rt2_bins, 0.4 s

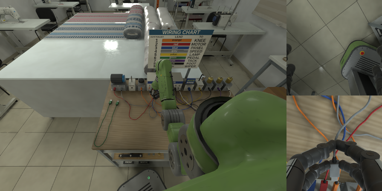R 513 -383 88, 1 12 -99, 25 96 11, 0, tips 19 -2 146, 18 6 148, -18 14 146, -18 -13 146. L 299 499 26, 0 0 -100, 38 -93 0, 126, tips 18 74 147, 18 -74 147, -18 -74 147, -18 74 147. Base. Head -30 50. Camera 100 -39 721, 56 -32 -76, -50 -87 0

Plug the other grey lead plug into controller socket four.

0 129 82 111 131 132 96 255 128 128 128 128 128 128 128 128 128 128 128 128 128 128 128 128 128 128 0 128 128 128 128 128 128 128 128 128 128 128 128 128 128 128 128 128
